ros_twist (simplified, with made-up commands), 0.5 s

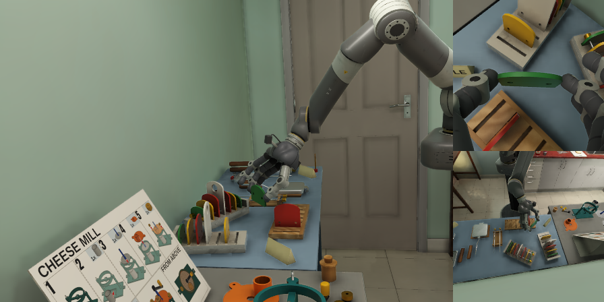R 588 362 986, 39 58 -72, 87 -50 6, 78, tips 0 -50 176, 30 73 178, 0 52 178, -30 73 178. Base. Camera -89 1503 1395, 56 -80 -20, -83 -56 -8

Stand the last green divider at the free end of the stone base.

twist: {linear: {x: 0.025, y: 0.138, z: -0.053}, angular: {x: -0.01, y: -0.05, z: -0.70}}
gripper: {position: 0.063}
thumb: {thumb_x: 0.000, thumb_y: 0.000, thumb_z: 0.000}
index: {index_x: 0.000, index_y: 0.000, index_z: 0.000}
middle: {middle_x: 0.000, middle_y: 0.000, middle_z: 0.000}
ring: {ring_x: 0.000, ring_y: 0.000, ring_z: 0.000}
cmd_vel: {linear: {x: 0.000, y: 0.000}, angular: {z: 0.000}}
